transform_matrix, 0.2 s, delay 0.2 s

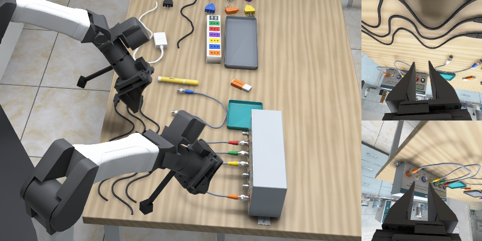R 457 -204 123, 67 1 -75, -3 100 -1, 26. L 462 133 94, 34 -45 -82, 56 80 -21, 26. Camera -42 -908 1210, 37 60 -71, 86 -51 2
right matrix: -0.745 -0.034 0.666 0.457 -0.034 0.999 0.013 -0.204 -0.666 -0.013 -0.746 0.123; gripper: 0.026
left matrix: -0.758 0.555 0.341 0.462 0.386 0.804 -0.452 0.133 -0.525 -0.211 -0.824 0.094; gripper: 0.026

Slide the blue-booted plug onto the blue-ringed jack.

right matrix: -0.723 -0.194 0.663 0.437 -0.151 0.981 0.123 -0.198 -0.674 -0.011 -0.739 0.119
left matrix: -0.678 0.630 0.379 0.550 0.499 0.773 -0.393 0.139 -0.540 -0.078 -0.838 0.091
